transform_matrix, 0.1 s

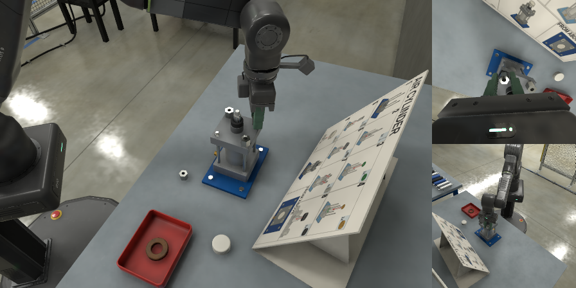R 688 -137 158, 0 1 -100, -20 -98 -1, 26. Base. Camera 501 -616 660, 12 64 -76, 97 -23 -4
matrix: 0.980 -0.201 0.000 0.688 -0.201 -0.980 0.007 -0.137 -0.001 -0.007 -1.000 0.158; gripper: 0.026
base: 0.000 0.000 0.000

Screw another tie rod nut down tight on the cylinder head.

matrix: 0.957 0.290 0.001 0.688 0.290 -0.957 0.006 -0.137 0.003 -0.005 -1.000 0.158
